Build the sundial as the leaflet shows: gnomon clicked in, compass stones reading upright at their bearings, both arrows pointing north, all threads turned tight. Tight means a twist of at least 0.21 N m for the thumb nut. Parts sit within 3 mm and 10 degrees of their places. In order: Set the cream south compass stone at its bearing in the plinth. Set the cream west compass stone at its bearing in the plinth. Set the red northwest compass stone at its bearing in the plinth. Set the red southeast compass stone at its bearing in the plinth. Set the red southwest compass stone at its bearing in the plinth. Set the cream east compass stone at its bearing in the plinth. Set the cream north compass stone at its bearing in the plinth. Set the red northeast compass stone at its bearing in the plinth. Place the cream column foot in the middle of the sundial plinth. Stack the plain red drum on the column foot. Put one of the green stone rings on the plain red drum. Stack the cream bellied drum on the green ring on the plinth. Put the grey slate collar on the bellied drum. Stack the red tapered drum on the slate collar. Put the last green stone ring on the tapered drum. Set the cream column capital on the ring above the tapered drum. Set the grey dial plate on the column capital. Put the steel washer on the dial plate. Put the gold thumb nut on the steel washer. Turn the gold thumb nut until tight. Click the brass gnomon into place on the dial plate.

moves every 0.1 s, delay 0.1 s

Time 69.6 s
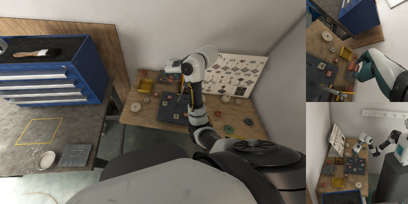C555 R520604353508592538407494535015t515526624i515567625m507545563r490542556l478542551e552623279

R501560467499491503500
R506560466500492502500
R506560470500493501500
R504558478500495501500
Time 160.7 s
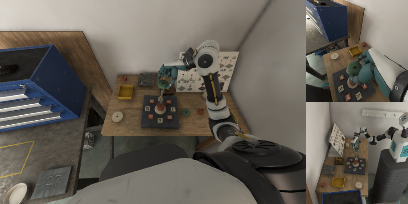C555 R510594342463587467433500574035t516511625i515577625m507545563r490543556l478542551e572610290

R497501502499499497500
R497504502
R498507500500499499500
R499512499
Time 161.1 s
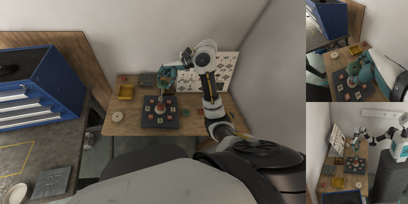C555 R510596343466587466433503574035t516511624i515577625m507545563r490543556l478542551e568611291

R499514499
R499517499
R499520499
R499529499
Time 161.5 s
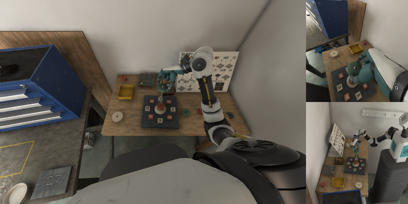C555 R510603343466587465432502573035t516511625i515577625m507545563r490543556l478542551e568613288

R499537499
R499545499
R499549499
R499550499
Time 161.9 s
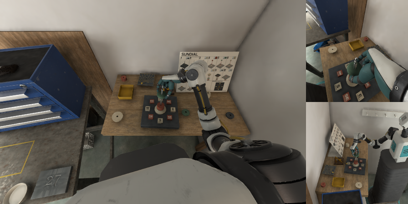C555 R510622343465587465432502573035t516511625i515577625m507545563r490543556l478542551e565621277

R499546499
R499538499
R499530499
R499520500
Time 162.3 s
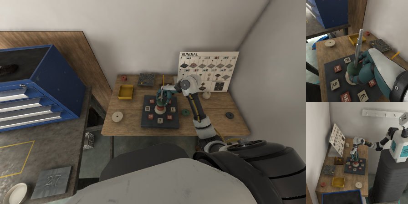C555 R510638343465587465432502573035t516511625i515577625m507545563r490543556l478542551e561625270

R499513499
R499505499
R499501499
R499499500
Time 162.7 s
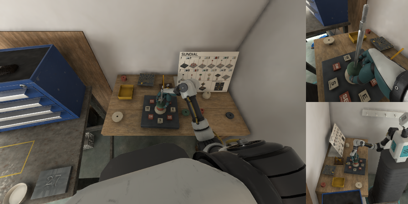C555 R510642342465587466432502573035t516511625i515577625m507545563r490543556l478542551e561625269

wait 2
Rt500507500i500494500
R499500499t500499500i500499500
Rt500498500i500502500
R500498500t500496500i500504500
R504492505t500492500i500511500m500499503r500499502l500499501
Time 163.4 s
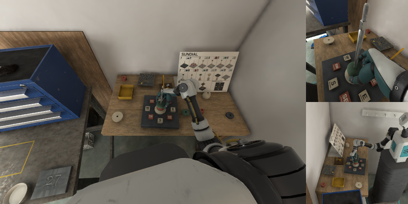C555 R510642343466587466432502573039t516508625i515579625m507545563r490543556l478542551e561625269

R511486511500501500500t499494500i500510500m500499507r500497503l500499504
R523481520500507501500t499498500m500498507r500498506l500499503
R534480528499514501500t499502500m500499507r500499504l501499506
R544484535499523502500t500502500m500500505
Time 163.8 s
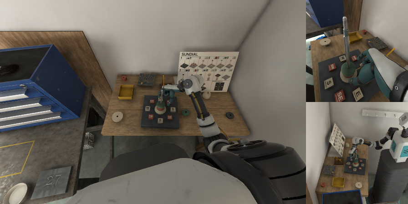C555 R519636350462587468439502579047t515504625i515589625m507543571r490540561l478540555e571620273

R549490537499529503500r500500502
R549498534499533504500r500500502l500500502
R547502532499536504500r500500502
R545505527500536504500r500500502
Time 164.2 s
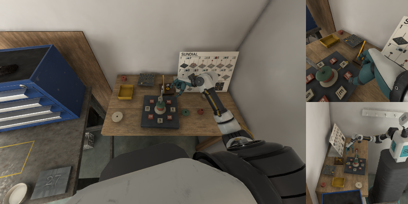C555 R535634363449585483472502596047t515505625i515589625m507544574r490540563l479540559e584613272

R544506523501536504500r500500502
R545507518501536504500r500500502
R546507515502536504500
R548507510502536504500
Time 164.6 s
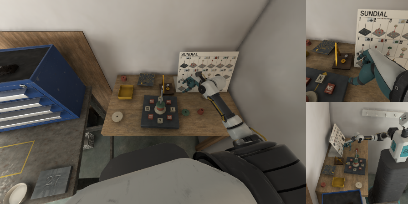C555 R554637374443581511521501598047t515505625i515589625m507544574r490540566l479540559e592609266

R549507505502536503500
R552508500502537503500
R554508497503536502500
R556510495504535502500
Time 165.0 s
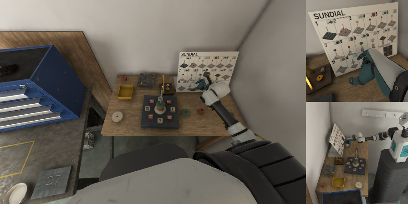C555 R574639377452578540565501576047t515505625i515589625m507544574r490540566l479540559e595608260

R557512493503532502500
R551515493503526501500
R542516495502518500500
R526517496501510500500
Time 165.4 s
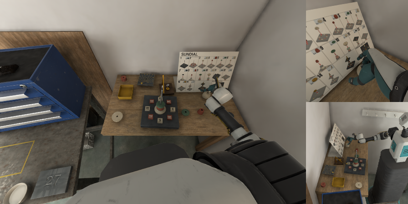C555 R599645376471574560590500543047t515505625i515589625m507544574r490540566l479540559e597607255

R514514498
R504508499
hold
hold
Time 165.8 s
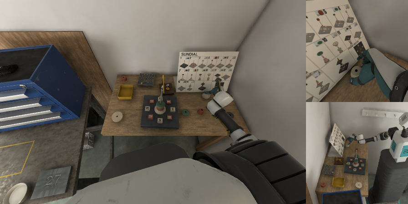C555 R602649375473574561591500540047t515505625i515589625m507544574r490540566l479540559e596608255

R499499499
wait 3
R499506499
R500514499
R500521499
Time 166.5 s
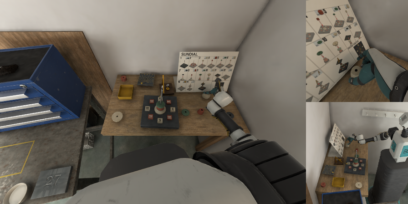C555 R603650375473574561592500540047t515505625i515589625m507544574r490540566l479540559e596608255

R499522500
R499520500
R499516500
R499508500
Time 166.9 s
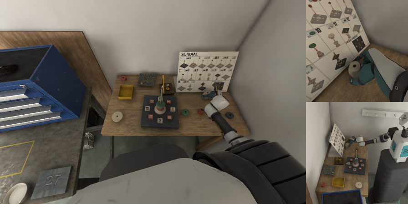C555 R603660375473574561591500540047t515505625i515589625m507544574r490540566l479540559e589614256

hold
hold
hold
Rt500504500i500495500
hold
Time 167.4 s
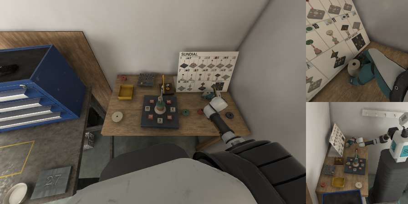C555 R603662375473574561592500540046t515505625i515589625m507544574r490540566l479540559e589614256

Ri500495500
Rt500503500i500495500
Rt500503500i500495500
Rt500503500i500495500
Rt500503500i500501500
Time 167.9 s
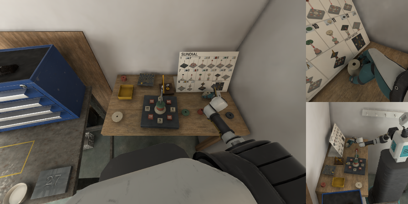C555 R603662375473574561592500540037t515510625i515581625m507544574r490540566l479540559e589614256

Rt500503500i500501500
Rt500502500i500496500
Rt501511499i501486499m500500498r500500498l500500498
Rt501519497i502478496m500500497r500500497
Rt501523496i502477495m500500497l501500497
R499494500t502525496i503476495m500500497r500500497
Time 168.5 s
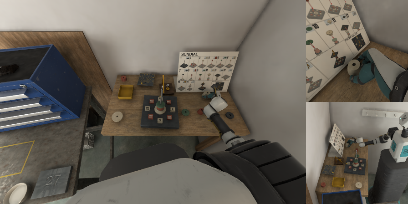C555 R603662375473574561592500540034t515512624i515579625m507544572r490540564l478540558e589614256

R498484500m500500497r500500497l501501498
R497469501m500500497r500500497l500500498
R494454501m500500497r500500497l500500498
R489442502
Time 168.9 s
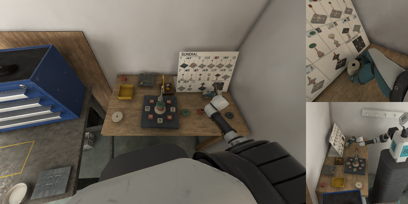C555 R602657375473574561592500540033t514513624i516578625m507544568r490540561l479540555e592612255

R482435505i502477495m500500497r500501497l500501498
R473436508
R465441511
R456448513500496500500m500501498r499501499l500501498
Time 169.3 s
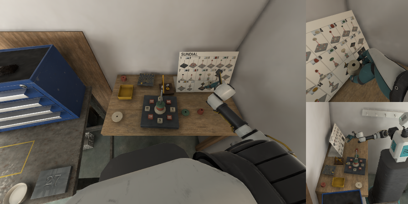C555 R596633377473574561592500540033t514513625i515578625m507544565r491541558l479541553e601602258

R449456516500489500500
R444464518500482500500
R441471518500476500500t503525495r500501499
R439474514500472500500
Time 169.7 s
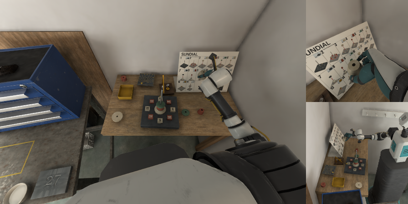C555 R577615383465574557586500552034t514513625i515578625m507545563r490542557l478542551e591609269

R438475507500468500500
R439474497501465500500
R442474487501464500500
R445473476500463500500
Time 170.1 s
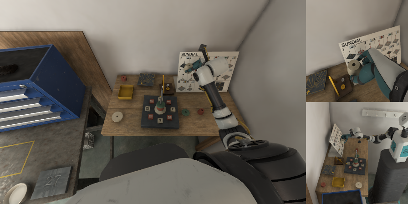C555 R549605385443574534551500586033t514513624i515578625m507545563r490542556l478542551e581611279

R450474467500463500500
R455477459500463500500t501516496i502484496r500501500
R459479452499464500500t500509498i501491498
R462481450499467500500t498491505i497509505m500499511r500498510l501497509
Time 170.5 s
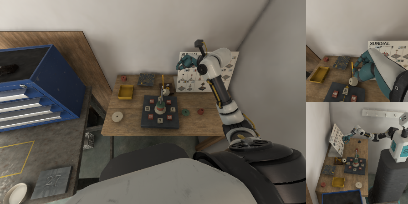C555 R531596373434575507510499600000t517538620i518554620m507545563r490543556l478542551e586606282

R476488466499479501500t498491505i497510505
R489495485t499494504i498507504
Rt500503501i500499501
Rt500506500i501496500
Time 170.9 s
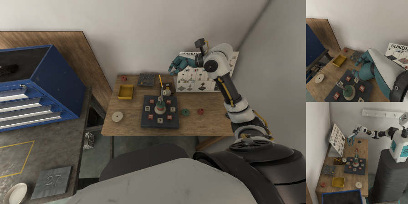C555 R521591359435574486479499598006t515531624i515561625m507543573r490540565l479539559e591601282

R499498500500500500500t500507500i501495500
R498498499i500495500
Rt500505500i500496500
Rt500501500i500498500
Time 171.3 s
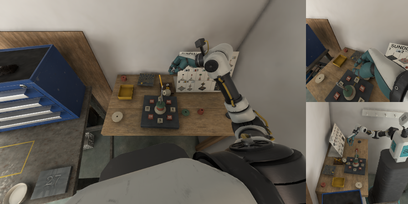C555 R521591359434574486479499598000t515539625i516555626m507544574r490541566l479539560e591601282

R501504496500499499500t500484500i499515500
R504511491501498498500t500472500i499526500
R502521490504491493500t500468500i499532500
R496529492509483487500
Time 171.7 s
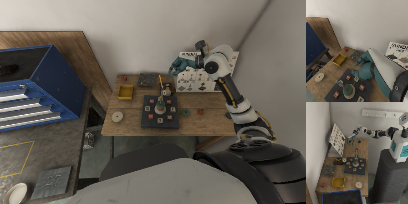C555 R522593357435575486478499597014t515526625i515567626m507544574r490541566l479539560e594600280

R492535495512477483500
R492537496513473480500
R499537494512472478500
R506535490512473477500
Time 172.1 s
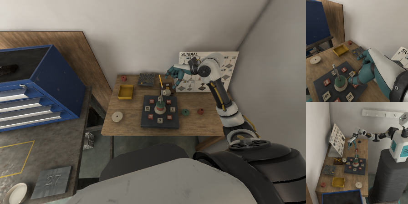C555 R521609354462591482446494584047t515505625i515589626m507544574r490541566l479539560e579612281

R513534485513475476500
R517534482515476475500
R519531480519477475500
R518529478522479477500
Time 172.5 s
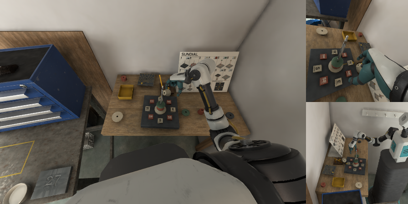C555 R527622350494599490422501563047t515504625i515589626m507544574r490541566l479539560e573617278

R515523477525480482500
R510517478528480487500
R504511481529477492500
R496507483529476497500
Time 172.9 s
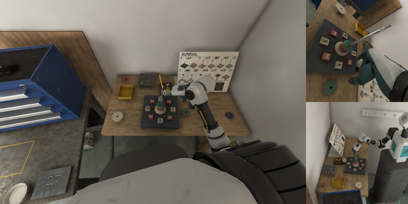C555 R535633342518593532407505537047t515504625i515589626m507544574r490541566l479539560e579621254

R488505486527474500500
R481505488525472502500
R471504491523471502500
R461503492521470502500
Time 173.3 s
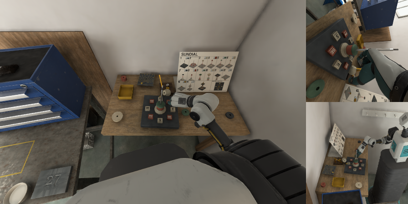C555 R530635338499575566400498501047t515504625i515589626m507544574r490541566l479539560e590614240

R458505494518472502500
R463509496516475502500
R475513498511482502500
R487515499506490502500
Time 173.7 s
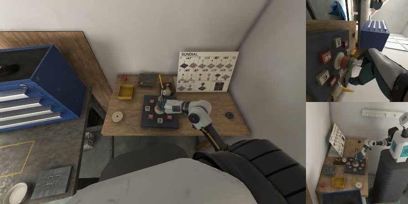C555 R514637336471556578406500465047t515505625i515589626m507544574r490541566l479539560e581620238

R495511500502496501500
R498505500
hold
hold
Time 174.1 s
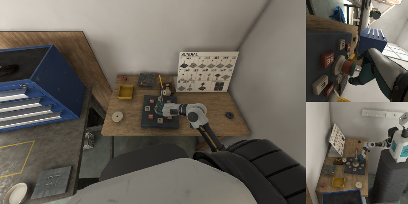C555 R512641336466553578408500460047t515504625i515589626m507544574r490541566l479539560e580621237

hold
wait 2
R503494494t500499500
R508488488499501500500t500505500i500495500m500500499r500500499l500500499
R517481486496507498500t500501500i500499500m500500501r500499500l500501500
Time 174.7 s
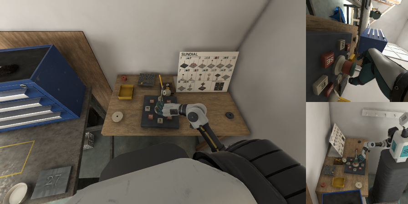C555 R513640334466553578408500460047t515504625i515589626m507544574r490541566l479539560e585618236

R523476491492514496500t500507500i501493500m500500499r500500499l500500499
R527477505488521495500t499498500i500502500m500500501r500500501l500500501
R526481521485526495500
R523486533483530496500
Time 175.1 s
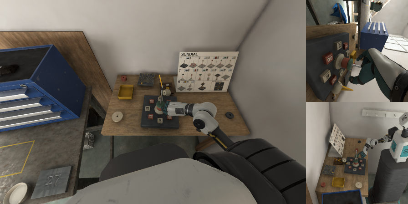C555 R524632333485564575402501480042t515508625i515586626m507544574r490540566l479539560e594611239

R519489537481531497500
R514491539481531498500
R508491540481530500500
R501492541480530502500
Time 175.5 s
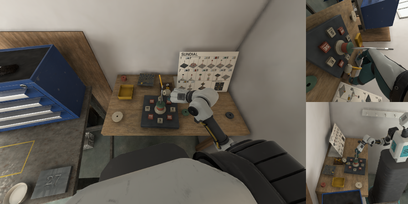C555 R533628347516581556402504521046t515505625i515588626m507544574r490540566l479539560e572624256

R496492541480530504500
R490492540481530505500
R486492539481530507500
R483497539482529509500
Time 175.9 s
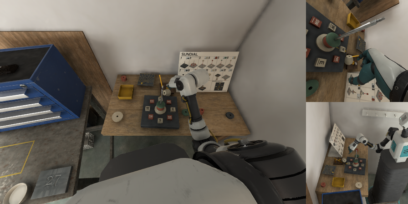C555 R533627360527592528416508553046t515505625i515588626m507544574r490540566l479539560e552626274

R483504539484529510500
R485518535485528512500
R487530529487527513500
R492539518490523512500
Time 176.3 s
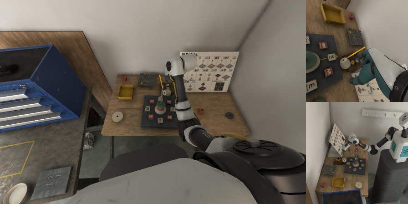C555 R528629374518598495441514580046t515505625i515588626m507544574r490540566l479539560e539618291

R495539510493518510500
R497531503496511507500
R498521500
R498510499
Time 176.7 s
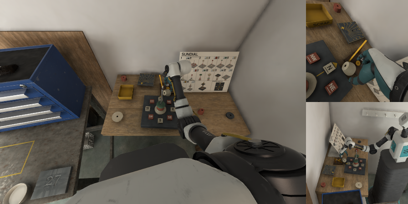C555 R525645379500598481462518591046t515505625i515588626m507544574r490540566l479539560e539617291

hold
hold
hold
hold
hold
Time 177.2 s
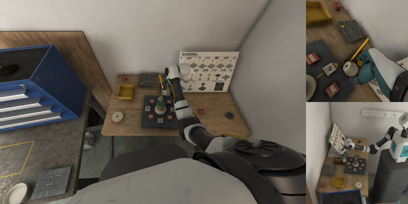C555 R525647379500598481462517591046t515505625i515588626m507544574r490540566l479539560e539617291

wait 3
R499498498
hold
R500498498
hold
hold
R500505498i500499500l500500499
R500511497t500508500i500492500m500500498r500500498l500500498
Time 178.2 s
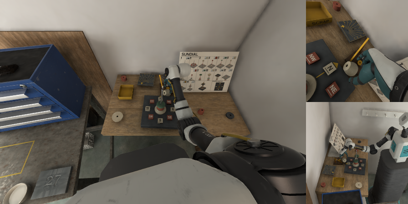C555 R525648379500598481462517591046t515505625i515588626m507544574r490540566l479539560e539618291

R500516497t500501500i500498500m499500500r500500499l500500499
R499516498t501510500i501490500m500500498r500500498l501500499
R499515498t500498499i500503499m500500501r500500501l501500501
R499513499
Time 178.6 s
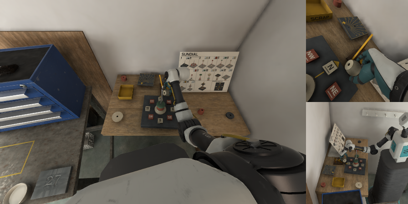C555 R525655379500598481462517591036t515512625i515582626m506544573r490540565l479539559e539619289

R500508498i500506500l500500501
Rt500498500i500502500
R499498499
hold
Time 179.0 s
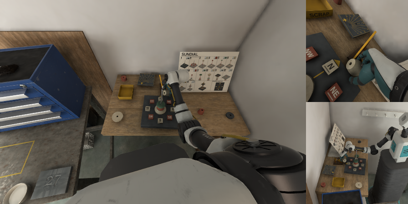C555 R525657378500598481462517591043t515507624i515586625m506544574r490540566l479539560e539619288

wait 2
Rt500505500i500494500
hold
Rt500505500i500494500
Rt500504500i499500500
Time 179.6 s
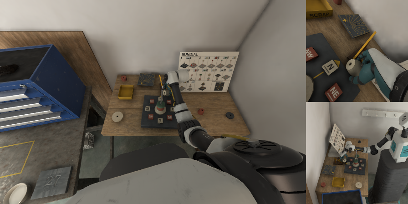C555 R525657379500598481462517591038t515510624i515583625m506544574r490540566l479539560e539619288

hold
Rt500499500
Rt500508499i501490499m500500499r500500499l500500499
Rt501518498i502480498m500500497r500500497l500500497
R500497499t502525495i503473495l501500497
R500489498m500500497r500500497
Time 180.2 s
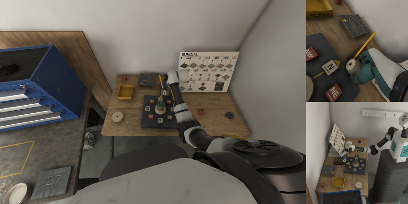C555 R525657379500598481462517591032t515515624i515580625m506544572r490540564l479539558e539619288

R499477498500500501500t502526494i503472494m500500497r500500497l501501497
R498460499498500505500t502525495m500500497
R498447498494499510500t501525495i503472494m500500497r500500497l500500498
R496438497491499516500t501515497i502485496m500500497r500500497l500500498
